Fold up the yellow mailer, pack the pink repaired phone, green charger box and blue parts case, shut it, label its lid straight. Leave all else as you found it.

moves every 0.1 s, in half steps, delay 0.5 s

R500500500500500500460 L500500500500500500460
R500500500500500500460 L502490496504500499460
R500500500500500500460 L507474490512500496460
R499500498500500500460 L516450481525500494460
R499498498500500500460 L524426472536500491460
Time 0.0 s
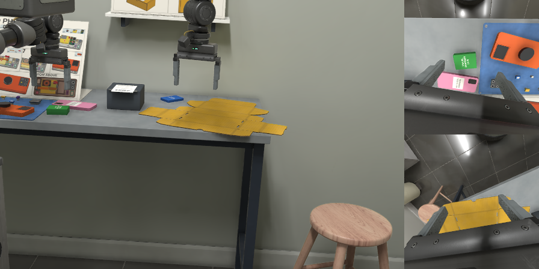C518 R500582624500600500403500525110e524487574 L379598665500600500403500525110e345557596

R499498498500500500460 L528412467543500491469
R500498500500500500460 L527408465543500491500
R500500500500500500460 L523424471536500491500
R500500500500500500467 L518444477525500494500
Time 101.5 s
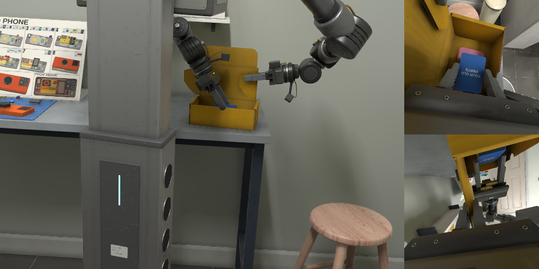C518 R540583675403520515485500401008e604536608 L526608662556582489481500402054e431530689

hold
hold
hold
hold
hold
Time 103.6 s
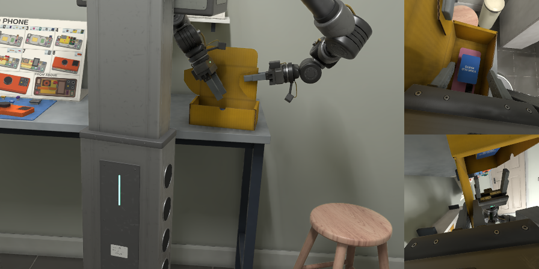C518 R540583675403520515484500401008e604536608 L522597662556582490481500402071e427524693

L398464524498500494460
L385458526498500494460
L383456527498500491466
L387456536498496491500
L400464550498490491500e369464485
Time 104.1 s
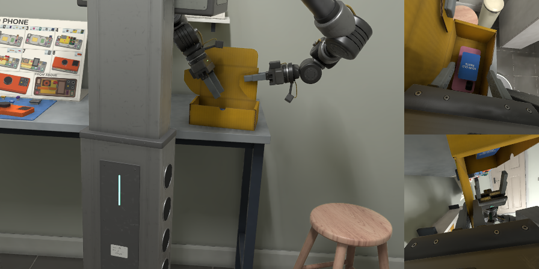C518 R541583675403519515484500401008e604536608 L519595662557581489481500402063e423523694

L440478584499476488500e403478480
L485494608499464486500e446500481
L532508596500464487500e500522490
L558514561500472490500e537530500
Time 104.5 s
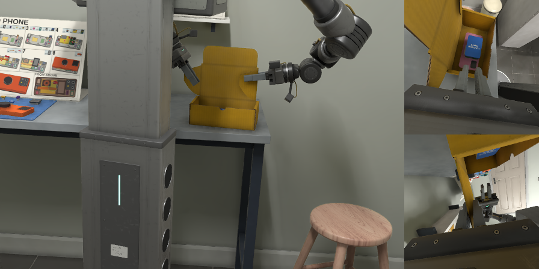C518 R540583675403520515485500401008e604536608 L498587668561579489482500402008e398518698

L565512514
L551510477499498498500
L525506449500512500500
L503504438500522500500
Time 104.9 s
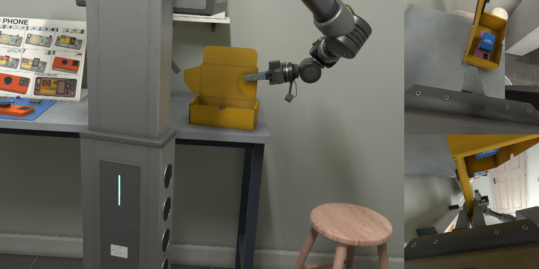C518 R540583675403520515484500401008e604536608 L485582683568574497496500400000e378513694

L512504432502530499500
L530504433500536500500
L544504445500530500500
R501500502501504502500 L543504461498520501500
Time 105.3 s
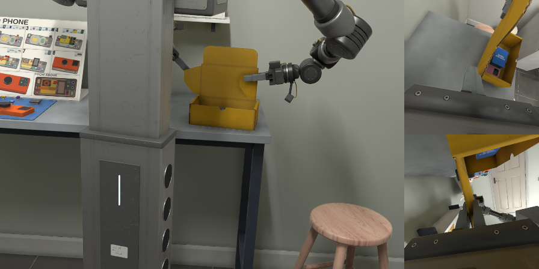C518 R541583675403520515484500401008e604536608 L496585689571571505507500400000e386518695

R498500494514504499500 L529506469498510501500
R493502480529502496500 L511510474
R491504474541502492500 L499516471
R492506469547502493500 L494522472
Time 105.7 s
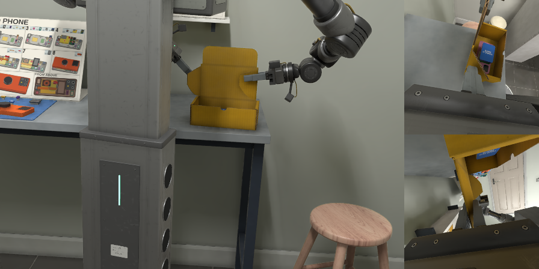C518 R540583674403520514486500401008e604536609 L498585677571570494491500400000e389519695

R491510467550502490500 L495526474
R492514469553502491500 L498530477
R493518470553500491500 L498530481
R493520473550500490500 L498532484
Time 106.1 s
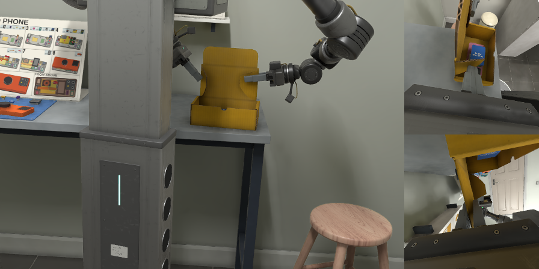C518 R541583673403520516485509402008e605536605 L504586671569571487482500402000e396521696

R492518476546500491500 L498528487
R493516480537500493500 L496520491
R495510486524500495500 L486496501501500502500
R495506494512500496500 L472468509502500503500
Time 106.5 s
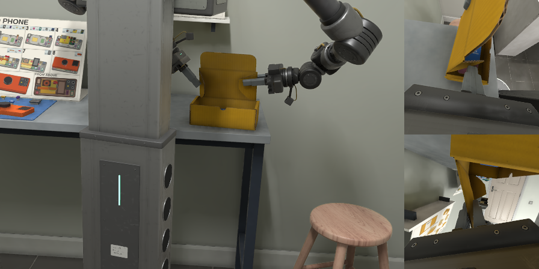C518 R539585667405519524486541410008e607538594 L503591666569571487481500402000e396525693

R496506495510500497500 L459432515502500506500e474436532
R497512492516500495500 L457406512503500510500
R496520488530500493500 L485394496502500516500
R496526485541500492500 L524394475502500519500
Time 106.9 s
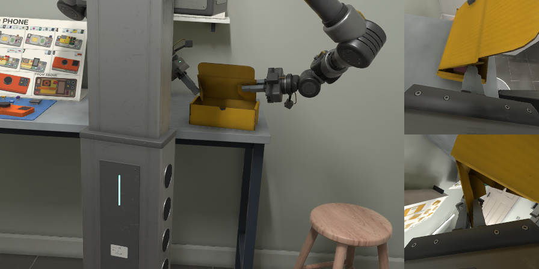C518 R538588662406516529489566426008e608539587 L502596663569571487481500402000e396529691

R497528482546500491500 L566408461502502519500
R498526484544500492500 L587432460503502518500
R500520487535500494500 L608468465504500515500
R500514490524500495500 L619496472502500513500e666462482
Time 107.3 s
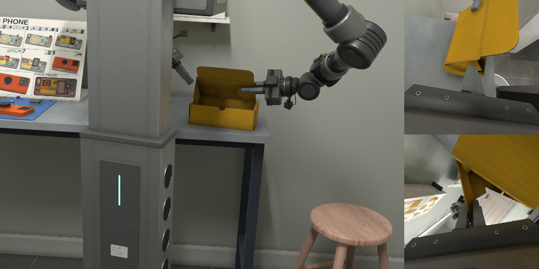C518 R538590661406515530490573432008e607539586 L495586665566574488482500402000e391519696

R501508494512498496500 L619516476501500512500
R500504497503498498500 L613518481502500509500
R501496502493500500500 L587516483502500506500
R501488504482500503500 L562510489502500503500
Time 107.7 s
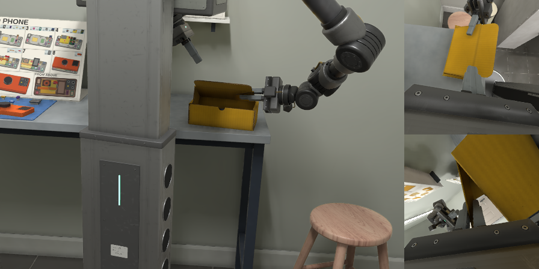C518 R537594658407511535494589456008e606541583 L504568659557581488481500402000e414501704

R500480510469500505500 L531506495501500502500
R501476514460500507500
R500472517456500508500 L498500501
R503474518459500508500
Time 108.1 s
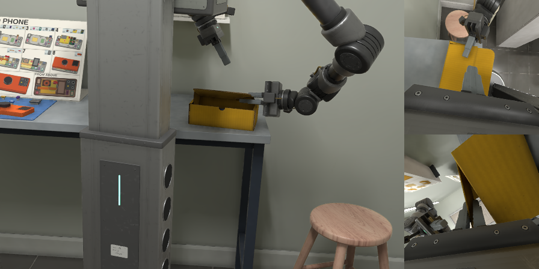C518 R537596657407510536497594466008e605541583 L527569654551586490481499402000e444497698

R502480513468500507500
R502484509478500504500
hold
hold
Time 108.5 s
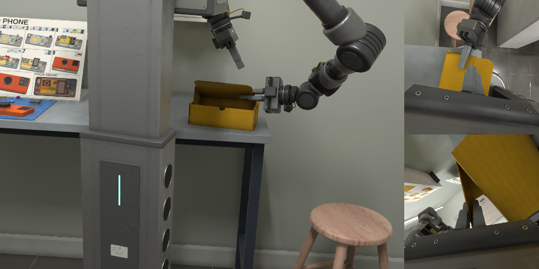C518 R537593659407513533494586449008e606540584 L536571653549587490481500402000e452497694

hold
L496512481
L493528463
L492552456
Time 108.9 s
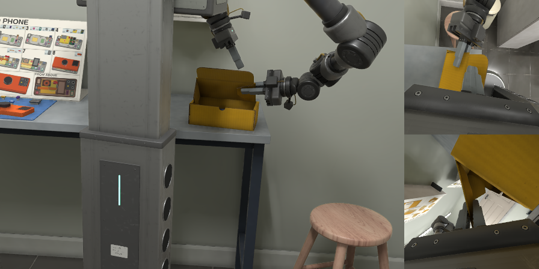C518 R538589661406516530490570430008e608539587 L536571653549587490481500402000e452497694

L495568466
R500496503498502501500 L498576487
L500572510
L502558526
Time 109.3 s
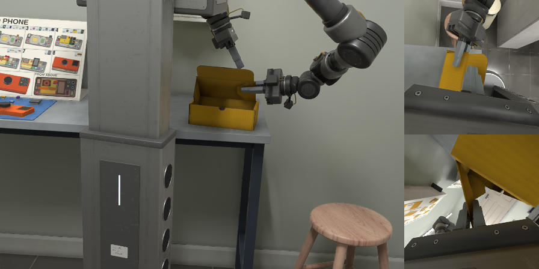C518 R538589661406516529490569429008e608539587 L535571652549587491481500402000e452498694

L503544530
L502528523
L500512510
R498494501494500505500 L501486492
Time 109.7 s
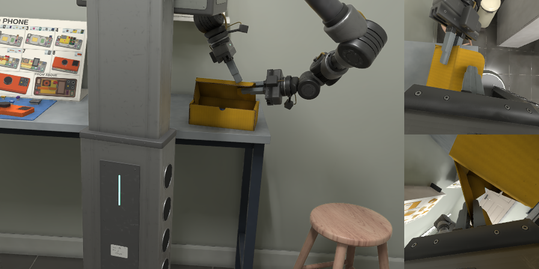C518 R538590661406518529491570429008e608538586 L534582646550586491481500402000e453507691

R499492506486500505500 L503464480
R500490507482498503500 L504450479
R500492507484498502500 L502450489
R500496503490500503500 L500466497
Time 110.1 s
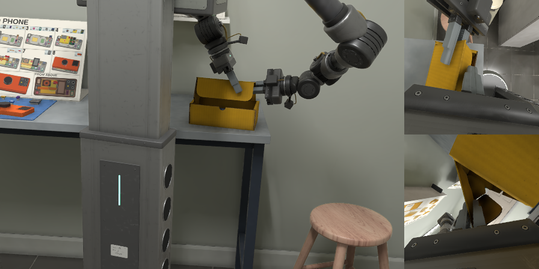C518 R538589662406517530490570429008e608539586 L535590650549586490481500402000e451512690

hold
L500496500
hold
hold
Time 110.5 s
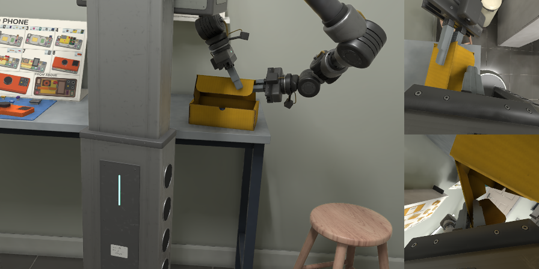C518 R538588663406517529489564424008e608538588 L536585647549587490481500402000e453509690

R500500500500500500540
R500500500500500500540
R500498500500500500540
R500498500500500500540
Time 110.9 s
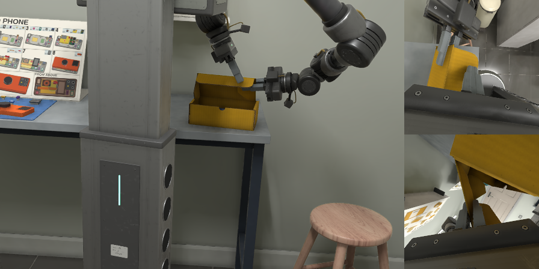C518 R538587663406518528488560421008e608538588 L536581647549587490481500402000e454506691

R498500501500500500540
R498500501500500500528
hold
hold
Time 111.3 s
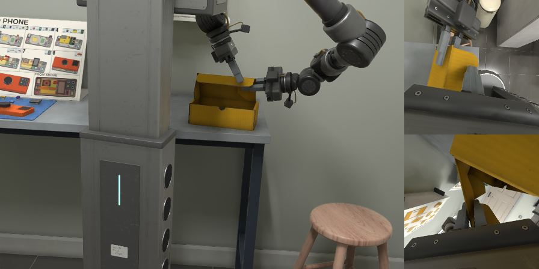C518 R538587663406518528488560421019e608538588 L536581647549587490481500402000e454506691

hold
R500506493
R497514480
R494522472
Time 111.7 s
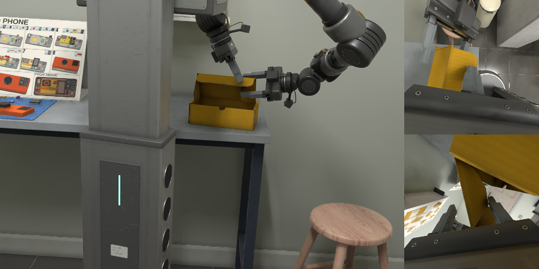C518 R538587663406518528488560421076e608538589 L536581647549587490481500402000e454506691

R493522470
R496516478
hold
R512500493
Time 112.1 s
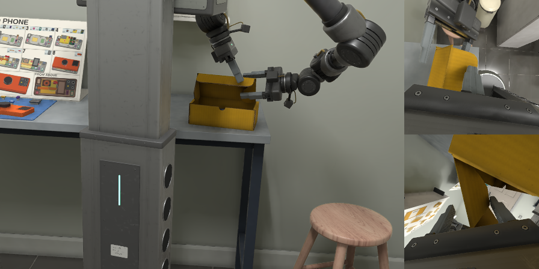C518 R538588663406518528488560421075e608538588 L536581647549587490481500402000e454506691

R533494491
R558490484
R579484479
R591484485508496497500
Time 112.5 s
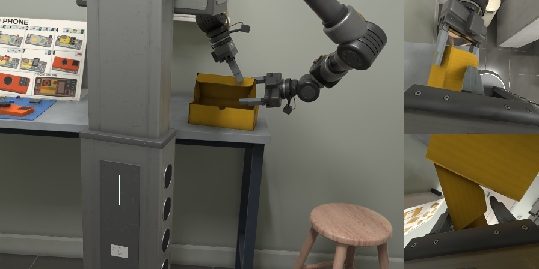C518 R537592658406518528488560421075e607539585 L536581647549587490481500402000e454506691

R596488496521490492500
R588494522545482484500
R575502547570472473500
R552506563588466467500
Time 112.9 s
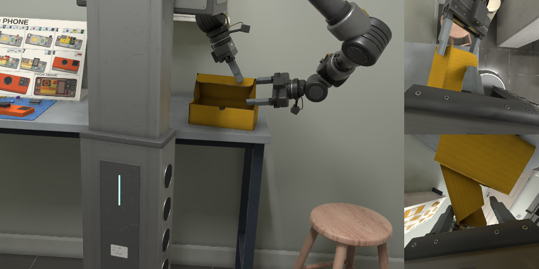C518 R545590655406518528488560421075e610536584 L536581647549587490481500402000e454506691

R526510565595466470500
R490512560597470476500
R461514554596472481500
R451512541580478488500
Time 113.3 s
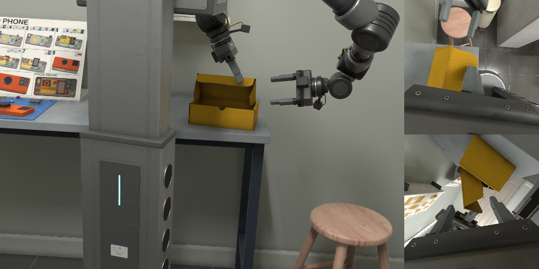C518 R563588656405520524499576435075e615528589 L536581647549587491481500402000e454506691

R457508529561484492500
R475504516536492495500
R488502507
hold
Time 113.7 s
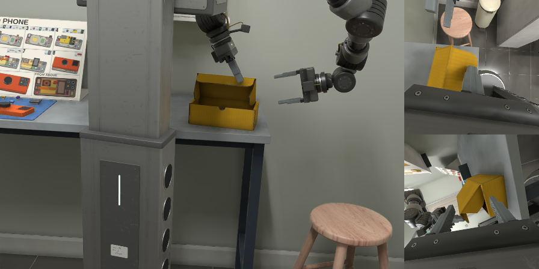C518 R566590668405525518525597494075e614521608 L536581647549587490481500402000e454506691

R500500500500500500500
hold
hold
R479504506
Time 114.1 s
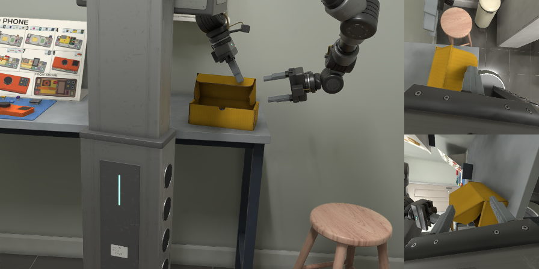C518 R559592673405524518529590532075e612523613 L536581647549587490481500402000e454506691

R454510509
R428518514
R414522514
R408522516503500500500
R411522511507498500500
R438516497520496497500
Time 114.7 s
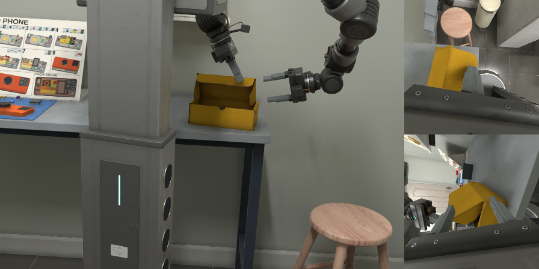C518 R558592674405524518529590533075e611524613 L536581647549587490481500402000e454506691

R468512481530494493500 L499504498
R492506479525494494500 L498518497
R498502487513496498500 L495534496
R500502493506498501500 L496544505
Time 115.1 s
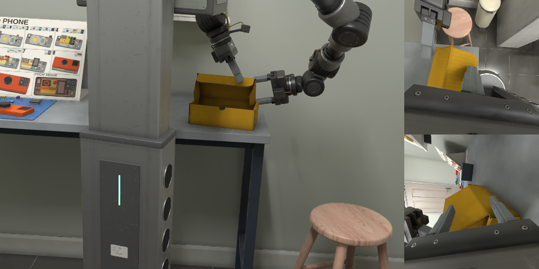C518 R541597677405524518529590534075e605531615 L536581647549587490481500402000e454506691

R500502497504500499500 L498548517
R500504497510498497500 L500546520
R499504496518496497500 L500544517
R500504493522494496500 L499536508
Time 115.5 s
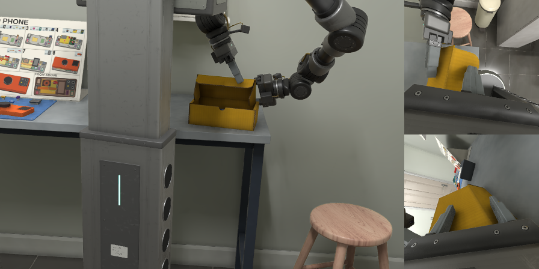C518 R534599675405524518530583548075e605532613 L536582647549587490481500402000e453507691

R500504490524494495500 L498532504
R500506490524494495500 L497528500
R500508490525494497500 L496528498
R500508490522492496500 L498524497
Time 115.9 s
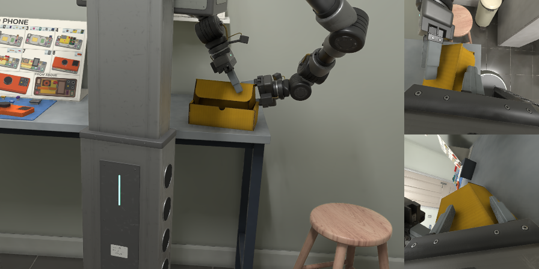C518 R534599674405524518530580552075e605533613 L536590648549586490481500402000e452512689

R500508490519494496500 L498520497
R500506493510496497500 L498512501
R501504494504498499500
hold
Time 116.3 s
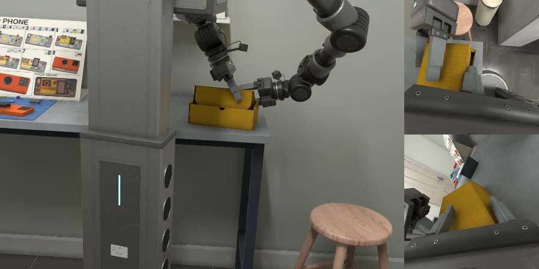C518 R534600673405524519531569565076e606532612 L535596648549586490481499402000e451516688

hold
R501506494508496497500 L476492498502498499525
R501510494519494496500 L452482489500498497500
R502512496527492493500 L416472480494490492500
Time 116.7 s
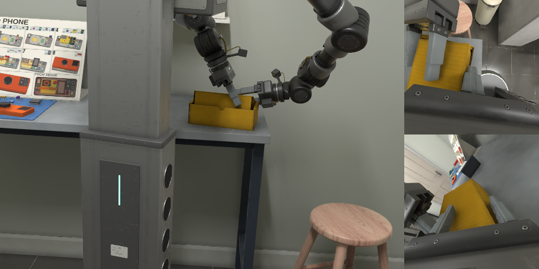C518 R534601672405524519530559575075e606532612 L535600646549586490481499402000e451519686

R502510496528492494500 L394466479487478490500e395512536
R503510498528492494500 L380470489476458485500e351534528
R502510496528492494500 L378476503466438481500e316556507
R502510496528492494500 L375482513459426478500
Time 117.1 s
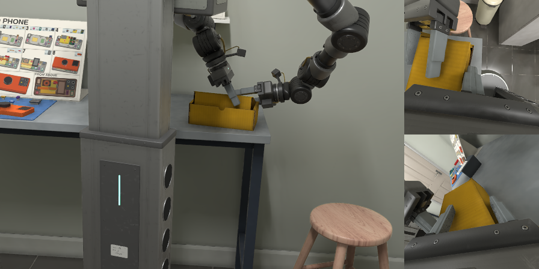C518 R534601671405523519529556578076e606532612 L532599646550586491482500402000e450519687

R502510496525494494500 L376482517458424477500
R503508498516496495500 L378486521460426473500
R504502499503498498500 L377492526461428467500
R509496508480504503500 L376498535463428460500e283536342
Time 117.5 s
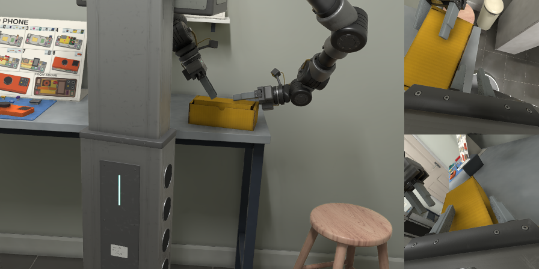C518 R534603671404523518526539588076e606532612 L512593643558581492500490400025e431521693

R519484518462510506500 L375500543467428455500e320506348
R550464513466508505500 L376502545470428453500e358486366
R583450498480506500500 L375504546470430453500
R589448489475512493500 L372506545471430451500
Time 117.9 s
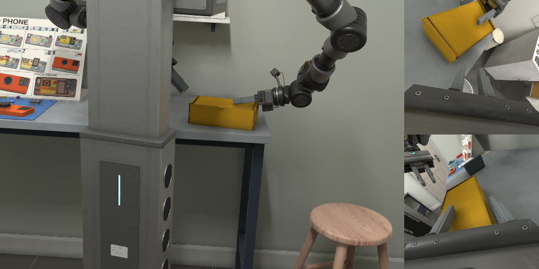C518 R534603671404523518524526593076e605532613 L488590647571570503543460419025e388536685

R570456488462524486500 L369506545471430451500
R540470493448532481500 L368506543470430453500
R522480496442534479500 L369510545471430451500e472494439
R512488499439536478500 L387526549479438448500
